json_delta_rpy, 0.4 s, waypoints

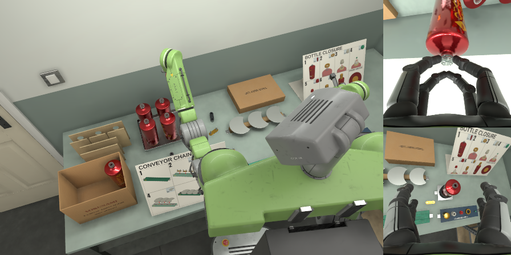R 554 -375 359, 64 -14 -75, 13 -95 29, 126, tips 18 -74 147, 18 74 147, -18 74 147, -18 -74 147. L 788 325 422, 67 3 -74, -5 100 0, 18, tips 19 17 146, 18 -18 146, -18 -6 146, -18 4 146. Base. Camera -209 272 1297, 58 -1 -82, -9 -99 -6

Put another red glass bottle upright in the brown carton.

{"right": {"position": {"x": -1.0, "y": 0.0, "z": 0.5}, "rotation": {"roll": 0.0, "pitch": -0.1, "yaw": 0.0}, "index": {"index_x": 0.0, "index_y": -0.1, "index_z": 0.0}, "middle": {"middle_x": 0.0, "middle_y": -0.1, "middle_z": 0.0}}, "left": {"position": {"x": -63.4, "y": 68.2, "z": 33.0}, "rotation": {"roll": -0.1, "pitch": 0.6, "yaw": 7.5}, "grip": 0.03, "thumb": {"thumb_x": -0.3, "thumb_y": -19.4, "thumb_z": -8.7}, "index": {"index_x": 0.0, "index_y": 29.5, "index_z": -14.7}, "middle": {"middle_x": 0.0, "middle_y": 27.4, "middle_z": -17.4}, "ring": {"ring_x": 0.0, "ring_y": -30.6, "ring_z": -19.7}}, "base": {"forward": -0.1, "left": 0.1, "turn_left": 0.0}}
